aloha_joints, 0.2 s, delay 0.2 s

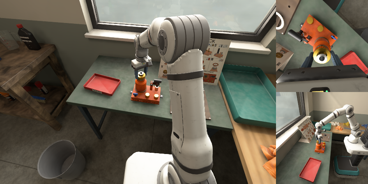R joints -18 32 91 0 57 -17, 605 183 156, 0 0 -100, -58 81 0, 57. Torso joints 488. Base. Camera 1 156 684, 65 5 -75, 8 -100 0
[-0.322, 0.553, 1.586, 0.005, 1.002, -0.303, 0.51, 0.488, 0.000, 0.000, 0.000]

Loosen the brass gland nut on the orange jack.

[-0.326, 0.552, 1.587, -0.008, 0.996, -1.205, 0.40, 0.488, 0.000, 0.000, 0.000]
